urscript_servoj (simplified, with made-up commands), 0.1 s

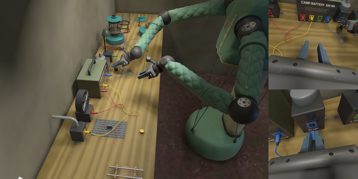R joints 69 20 -90 89 -164 70 85, 928 68 55, 81 0 -59, 0 -100 0, 12. L joints 52 75 -66 131 -147 51 57, 702 339 179, 76 -18 -63, -23 -97 0, 26. Torso joints 701. Base. Camera 608 1473 1037, 9 -75 -65, -99 -12 0
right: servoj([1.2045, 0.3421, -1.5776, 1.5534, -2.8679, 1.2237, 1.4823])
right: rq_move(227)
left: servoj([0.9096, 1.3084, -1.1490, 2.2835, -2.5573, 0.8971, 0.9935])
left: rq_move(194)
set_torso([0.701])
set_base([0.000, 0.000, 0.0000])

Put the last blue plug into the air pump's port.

right: servoj([1.2045, 0.3393, -1.5766, 1.5445, -2.8664, 1.2183, 1.4787])
right: rq_move(254)
left: servoj([0.9096, 1.3081, -1.1493, 2.2826, -2.5569, 0.8965, 0.9931])
